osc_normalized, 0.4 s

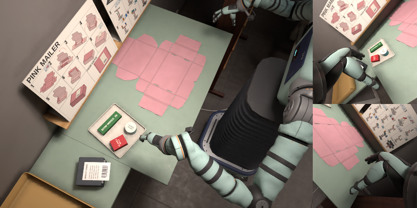R 382 -252 212, 0 0 -100, 98 17 0, 81, tips 13 -10 103, 18 89 104, 3 90 105. L 413 466 257, 0 0 -100, -100 0 0, 81, tips 13 10 103, 18 -89 104, 3 -89 105. Base. Camera 313 682 1178, 17 -36 -92, -90 -44 1

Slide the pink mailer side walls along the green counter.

[-0.002, 0.023, -0.017, 0.000, 0.000, 0.000, -1.00, 0.000, 0.000, 0.000, 0.000, 0.000, 0.000, 0.000, 0.000, 0.000, -0.001, 0.024, -0.030, -0.005, 0.000, 0.000, -1.00, 0.000, 0.000, 0.000, 0.000, 0.000, 0.000, 0.000, 0.000, 0.000, 0.000, -0.006, -0.001]
